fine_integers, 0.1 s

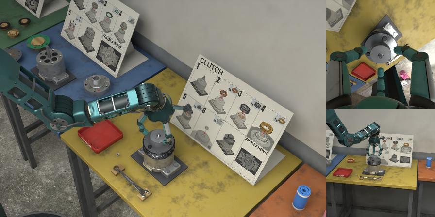R 571 44 990, 0 0 -100, -63 -77 0, 73, tips 0 -45 153, 38 22 152, -38 22 152. Camera 443 -976 2177, 10 69 -72, 99 -14 0
57110,4378,99040,29574,-10557,-30,7260,0,-4548,15253,3826,2209,15240,-3823,2207,15243

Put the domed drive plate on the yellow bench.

57008,4292,97233,29563,-10614,39,5598,0,-4248,15253,3626,2109,15240,-3623,2107,15243
